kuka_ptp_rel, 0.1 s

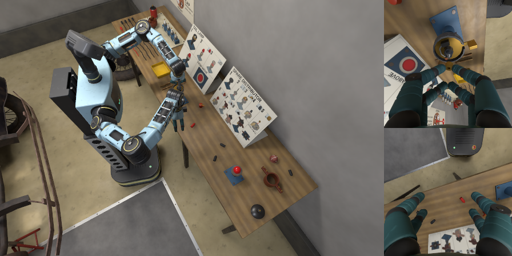R joints 125 53 -114 114 111 -86 -34, 423 -201 220, 0 0 -100, 0 100 0, 84, tips 19 -50 131, 19 50 131, -19 50 131, -19 -50 131. L joints 110 18 -109 90 99 -102 64, 475 125 190, 1 43 -90, -100 5 1, 10, tips 18 14 130, 19 -12 130, -19 -8 128, -19 7 128. Torso joints 727. Base. Camera 382 -799 1219, 10 48 -87, 98 -19 0

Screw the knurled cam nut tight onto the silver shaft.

R: GRIP(84.4)
L: GRIP(0.0)
L: SET_thumb({thumb_x 0.0, thumb_y 2.0, thumb_z 1.1})
L: SET_index({index_x 0.0, index_y -1.4, index_z 0.2})
L: SET_middle({middle_x 0.0, middle_y -1.9, middle_z 0.7})
L: SET_ring({ring_x 0.0, ring_y 2.3, ring_z 1.0})
